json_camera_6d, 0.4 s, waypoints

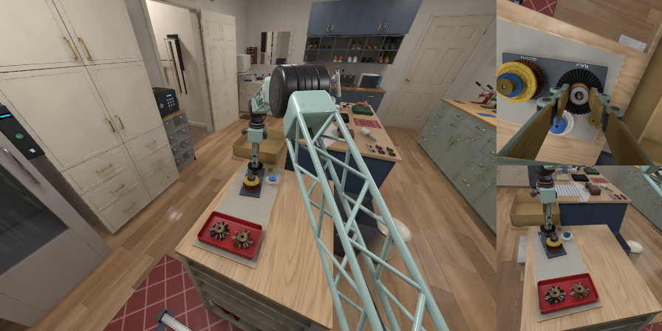R 46 -25 1061, 0 81 59, 20 -57 79, 42. Camera 719, 0 -81 -59
{"arm": {"position": [0.046, -0.025, 1.061], "rotation": [-0.980, -0.119, 0.159, 0.199, -0.574, 0.795], "gripper": 0.042}}

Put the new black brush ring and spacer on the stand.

{"arm": {"position": [0.046, -0.016, 1.068], "rotation": [-0.980, -0.119, 0.159, 0.199, -0.575, 0.794], "gripper": 0.034}}
